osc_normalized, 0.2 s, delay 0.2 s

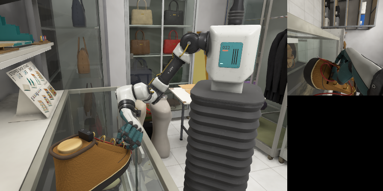R 513 -287 71, 73 -14 -67, 24 97 5, 4, tips 18 33 106, 18 61 107, 6 43 74, -10 40 66, -21 39 60. Base. Camera 998 20 446, -86 -41 -31, -43 90 0

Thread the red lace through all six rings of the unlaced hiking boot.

[0.002, -0.001, -0.002, 0.000, 0.000, 0.000, 1.00, 0.000, 0.000, 0.000, 0.008, -0.026, -0.003, 0.000, 0.000, 0.000, 0.000, 0.000, 0.000, 0.000, 0.000, 0.000, 0.000, 0.000, 0.000]
